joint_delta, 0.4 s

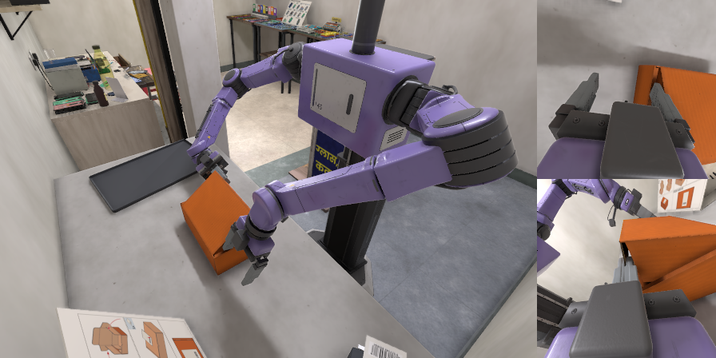R joints 49 57 96 90 15 -69 -77, 453 -109 920, -2 100 2, 89 3 -46, 2. L joints 113 39 43 107 -93 -42 86, 548 162 888, 38 -16 -91, -2 -99 17, 94. Torso joints 781. Base. Camera 694 530 1465, -42 -66 -63, -84 54 0

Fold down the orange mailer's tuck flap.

R557537451558514545705498 L495491498494499495505501 B500500500
